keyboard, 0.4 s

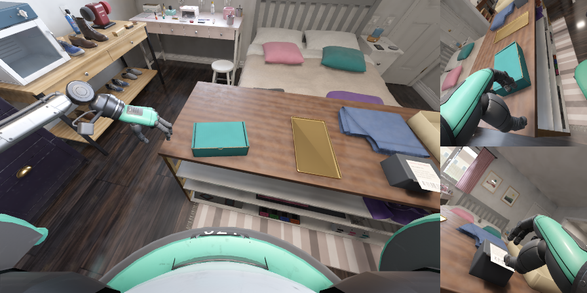R 668 414 126, 19 63 76, 19 -78 60, 26, tips 14 26 124, 24 67 125, 6 67 125, -10 40 66, -22 39 59. L -222 403 324, 6 100 1, -97 7 -24, 60, tips 15 -9 124, 24 -84 125, 6 -85 125, -10 -40 66, -21 -39 60. Base. Head 0 52. Camera 1373, 0 81 58, 100 0 0

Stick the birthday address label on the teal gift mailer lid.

R> d21 f2 s13 i1 l1
